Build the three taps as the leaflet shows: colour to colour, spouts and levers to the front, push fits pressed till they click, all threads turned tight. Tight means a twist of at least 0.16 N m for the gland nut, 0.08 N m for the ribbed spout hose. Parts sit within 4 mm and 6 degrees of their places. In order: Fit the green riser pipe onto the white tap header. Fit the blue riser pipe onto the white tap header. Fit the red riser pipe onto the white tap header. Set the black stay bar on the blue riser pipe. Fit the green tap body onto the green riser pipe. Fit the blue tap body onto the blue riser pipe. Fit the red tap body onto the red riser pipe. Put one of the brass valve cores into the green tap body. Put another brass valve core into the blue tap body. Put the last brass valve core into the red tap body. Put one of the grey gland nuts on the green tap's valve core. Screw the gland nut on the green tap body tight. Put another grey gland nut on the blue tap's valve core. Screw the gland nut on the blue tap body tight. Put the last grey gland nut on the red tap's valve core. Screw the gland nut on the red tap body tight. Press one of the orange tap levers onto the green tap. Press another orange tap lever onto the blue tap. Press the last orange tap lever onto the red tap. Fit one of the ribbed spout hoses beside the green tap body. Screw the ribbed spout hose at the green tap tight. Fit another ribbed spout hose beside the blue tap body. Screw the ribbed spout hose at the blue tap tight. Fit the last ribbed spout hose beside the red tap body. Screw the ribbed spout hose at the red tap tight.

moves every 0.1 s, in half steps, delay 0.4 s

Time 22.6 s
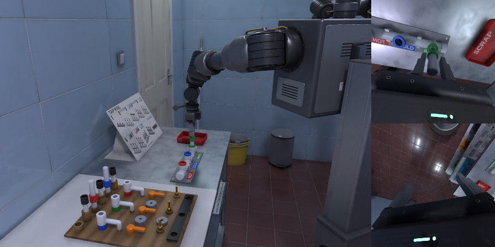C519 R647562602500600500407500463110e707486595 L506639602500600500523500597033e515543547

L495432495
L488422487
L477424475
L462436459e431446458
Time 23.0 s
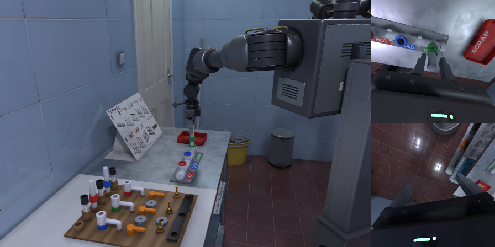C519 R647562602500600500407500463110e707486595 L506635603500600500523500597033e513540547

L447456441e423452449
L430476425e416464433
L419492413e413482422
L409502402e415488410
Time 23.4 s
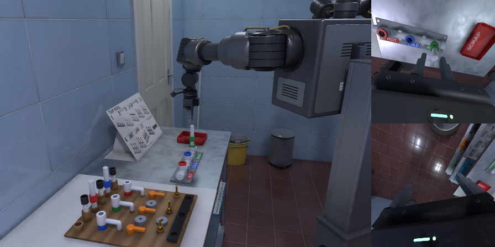C519 R647562602500600500407500463110e707486595 L503620600500600500523500597033e504530543

L407508400e422496407
L407510400e431500405
L409516400e440502409
L409518400
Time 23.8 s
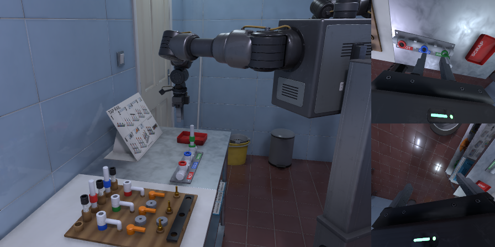C519 R647562602500600500407500463110e707486595 L489615585500600500523500597033e488523531

L411520403
L409524400
L409528402
L407528402
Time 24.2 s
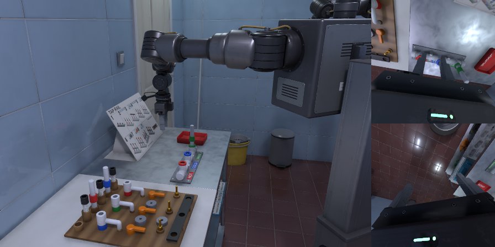C519 R647562602500600500407500463110e707486595 L473617567500600500523500597033e474523512

L409530402
L409530402
L409532402
L411530403
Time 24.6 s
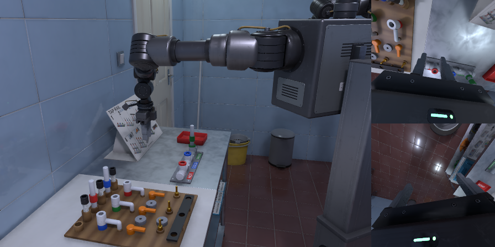C519 R647562602500600500407500463110e707486595 L453623546500600500523500597033e466524495

L416530408
L426526418
L438520435
L453514451
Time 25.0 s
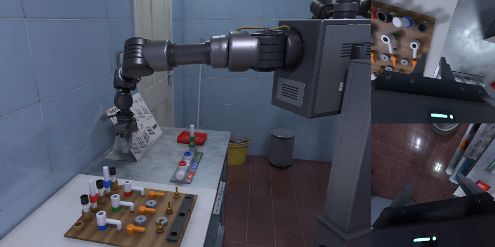C519 R647562602500600500407500463110e707486595 L435629527500600500523500597033e463527483

L468510467
hold
hold
hold
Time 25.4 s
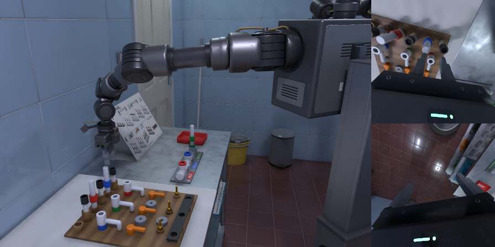C519 R647562602500600500407500463110e707486595 L421634512500600500523500597033e462531478

L500500500
hold
hold
hold
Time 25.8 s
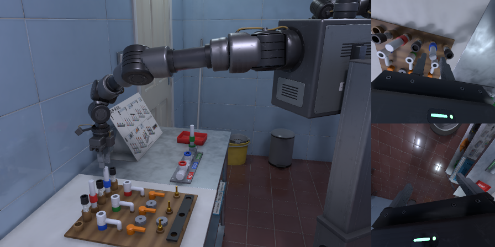C519 R647562602500600500407500463110e707486595 L419634509500600500523500597033e462533477

L502508500
L502520500
L502534498
L500544500
L500550500
L500548498
L502540498
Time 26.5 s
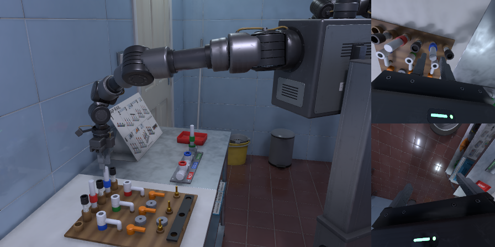C519 R647562602500600500407500463110e707486595 L419636509500600500523500597033e463534478

L500528498
L500516500
L500506500
hold
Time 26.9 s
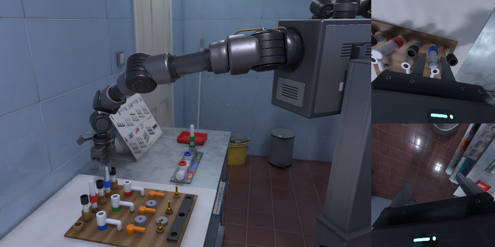C519 R647562602500600500407500463110e707486595 L419644509500600500523500597033e464541482

hold
hold
L500498500500500500466
hold
